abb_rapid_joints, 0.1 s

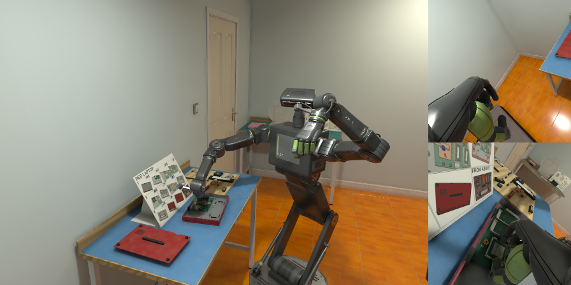R joints 78 25 -110 56 -92 102 -5, 491 -306 16, 0 -7 -100, -78 -62 4, 19, tips 17 23 107, 17 70 108, 7 44 69, -10 41 61, -21 40 56. L joints 124 59 -80 88 86 -100 32, 482 358 504, -1 1 -100, -100 -9 1, 18, tips 17 -23 106, 17 -70 108, 6 -43 74, -10 -40 66, -22 -39 60. Torso joints 450. Base. Camera 1383 972 877, -59 -75 -29, -78 62 0
T_ROB_R: MoveAbsJ [77.7,25.1,-109.9,56.0,-92.3,101.7,-4.8], vmax, fine, tool0;
T_ROB_R: g_MoveTo 18.8;
T_ROB_R: Set_thumb [17.2,23.3,106.6];
T_ROB_R: Set_index [17.4,69.9,108.3];
T_ROB_R: Set_middle [6.6,44.4,69.0];
T_ROB_R: Set_ring [-9.8,41.4,60.8];
T_ROB_R: Set_little [-21.5,39.8,55.5];
T_ROB_L: MoveAbsJ [124.2,59.2,-79.9,87.9,85.5,-99.6,31.7], vmax, fine, tool0;
T_ROB_L: g_MoveTo 18.3;
T_ROB_L: Set_thumb [16.6,-23.3,106.5];
T_ROB_L: Set_index [16.8,-70.2,107.6];
T_ROB_L: Set_middle [6.5,-43.1,74.0];
T_ROB_L: Set_ring [-9.9,-39.8,65.8];
T_ROB_L: Set_little [-21.5,-38.6,59.6];
Set_torso [449.6];
Set_base [0.0,0.0,0.0];

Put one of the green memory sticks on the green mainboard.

T_ROB_R: MoveAbsJ [78.6,25.8,-109.8,57.6,-92.1,102.4,-4.2], vmax, fine, tool0;
T_ROB_R: Set_index [17.4,70.0,108.3];
T_ROB_R: Set_middle [6.6,43.7,73.0];
T_ROB_R: Set_ring [-9.8,39.2,64.6];
T_ROB_R: Set_little [-21.6,40.0,57.8];
T_ROB_L: g_MoveTo 18.8;
T_ROB_L: Set_thumb [16.5,-23.1,107.0];
T_ROB_L: Set_index [16.6,-70.2,107.6];
T_ROB_L: Set_middle [6.5,-43.2,74.1];
T_ROB_L: Set_ring [-10.0,-40.0,65.7];
T_ROB_L: Set_little [-21.3,-38.6,59.8];
Set_base [0.1,0.0,0.0];
